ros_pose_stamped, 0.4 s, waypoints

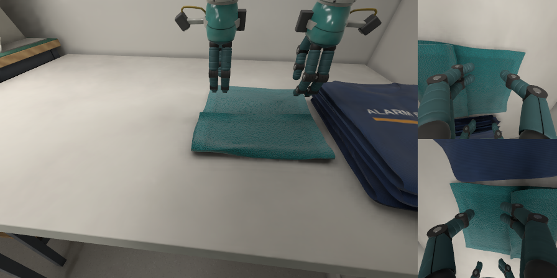R 607 -152 871, 17 1 -99, -99 0 -17, 45, tips 0 -32 146, 12 31 146, -12 31 146. L 607 24 871, 17 -1 -99, 99 1 17, 45, tips 0 32 146, 12 -30 147, -12 -31 147. Base. Head 6 40. Camera 191 9 1040, 76 8 -64, 10 -99 0
right_pose: {position: {x: 0.6071, y: -0.1520, z: 0.8706}, orientation: {x: -0.705, y: 0.704, z: -0.055, w: 0.066}}
right_gripper: {position: 0.0454}
right_thumb: {thumb_x: 0.0000, thumb_y: -0.0319, thumb_z: 0.1455}
right_index: {index_x: 0.0115, index_y: 0.0306, index_z: 0.1464}
right_middle: {middle_x: -0.0115, middle_y: 0.0306, middle_z: 0.1463}
left_pose: {position: {x: 0.6068, y: 0.0240, z: 0.8709}, orientation: {x: 0.702, y: 0.708, z: 0.055, w: 0.063}}
left_gripper: {position: 0.0454}
left_thumb: {thumb_x: 0.0000, thumb_y: 0.0321, thumb_z: 0.1457}
left_index: {index_x: 0.0115, index_y: -0.0304, index_z: 0.1466}
left_middle: {middle_x: -0.0115, middle_y: -0.0305, middle_z: 0.1465}
base: {forward: 0.0000, left: 0.0000, turn_left: 0.000}
head: {pan: 0.101, tilt: 0.701}

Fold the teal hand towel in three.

right_pose: {position: {x: 0.6085, y: -0.1519, z: 0.8697}, orientation: {x: -0.705, y: 0.704, z: -0.055, w: 0.065}}
right_gripper: {position: 0.0458}
right_thumb: {thumb_x: 0.0000, thumb_y: -0.0317, thumb_z: 0.1455}
right_index: {index_x: 0.0115, index_y: 0.0313, index_z: 0.1462}
right_middle: {middle_x: -0.0115, middle_y: 0.0308, middle_z: 0.1460}
left_pose: {position: {x: 0.6082, y: 0.0241, z: 0.8700}, orientation: {x: 0.702, y: 0.708, z: 0.054, w: 0.062}}
left_thumb: {thumb_x: 0.0000, thumb_y: 0.0320, thumb_z: 0.1457}
left_index: {index_x: 0.0115, index_y: -0.0310, index_z: 0.1465}
left_middle: {middle_x: -0.0115, middle_y: -0.0314, middle_z: 0.1458}
base: {forward: 0.0687, left: -0.0030, turn_left: 0.000}
